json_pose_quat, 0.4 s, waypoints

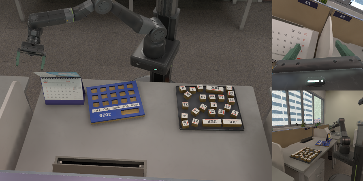R 725 -438 299, 87 36 -35, 48 -80 36, 110. Base. Camera 1607 509 1448, -61 -25 -75, -39 92 1
{"arm": {"position": [0.725, -0.438, 0.299], "rotation": [0.000, 0.759, 0.314, 0.570], "gripper": 0.110}, "base": [0.000, 0.000, 0.000]}

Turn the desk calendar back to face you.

{"arm": {"position": [0.704, -0.400, 0.284], "rotation": [-0.001, 0.747, 0.518, 0.417], "gripper": 0.054}}
